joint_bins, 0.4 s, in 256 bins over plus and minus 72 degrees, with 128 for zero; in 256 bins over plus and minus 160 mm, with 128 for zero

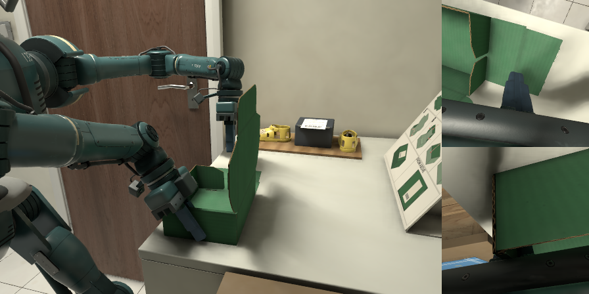R joints 91 15 -109 102 -127 74 -80, 497 -11 19, 53 -2 -85, 4 100 0, 6. L joints 88 58 -89 92 -81 80 -149, 498 283 88, 4 -23 -97, 4 97 -23, 0. Torso joints 347. Base. Camera 671 -523 382, -23 92 -33, 97 23 -3

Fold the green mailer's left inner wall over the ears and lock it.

128 132 130 132 126 125 131 12 125 134 124 115 129 120 108 0 128 128 128 128
